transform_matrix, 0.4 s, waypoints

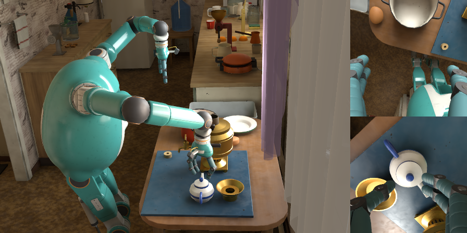R 438 -369 136, -3 4 -100, -71 70 5, 44, tips 0 -31 146, 12 30 147, -12 30 147. L 348 205 351, 1 0 -100, 0 -100 0, 126, tips 0 75 145, 12 -74 147, -12 -74 147. Camera 232 -1825 1085, 7 90 -43, 99 -10 -6
right matrix: -0.701 -0.712 -0.032 0.438 -0.713 0.700 0.041 -0.369 -0.006 0.052 -0.999 0.136; gripper: 0.044; thumb: 0.000 -0.031 0.146; index: 0.012 0.030 0.147; middle: -0.012 0.030 0.147
left matrix: 1.000 0.003 0.006 0.348 0.003 -1.000 0.000 0.205 0.006 0.000 -1.000 0.351; gripper: 0.126; thumb: 0.000 0.075 0.145; index: 0.012 -0.074 0.147; middle: -0.012 -0.074 0.147

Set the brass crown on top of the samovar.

right matrix: -0.756 -0.655 -0.027 0.455 -0.655 0.755 0.032 -0.373 -0.001 0.042 -0.999 0.146; gripper: 0.126; thumb: 0.000 -0.076 0.145; index: 0.012 0.073 0.146; middle: -0.012 0.074 0.146
